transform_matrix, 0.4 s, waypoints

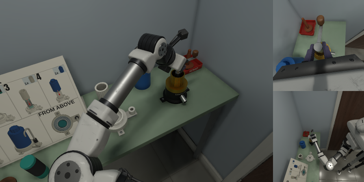R 693 -260 173, 11 -68 -72, -99 -16 0, 27. Camera 349 152 601, 58 -35 -73, -58 -81 -7
matrix: 0.117 -0.987 0.110 0.693 -0.711 -0.161 -0.684 -0.260 0.693 0.001 -0.721 0.173; gripper: 0.027

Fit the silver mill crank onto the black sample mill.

matrix: 0.116 -0.987 0.111 0.693 -0.711 -0.161 -0.684 -0.260 0.693 0.000 -0.721 0.163; gripper: 0.000
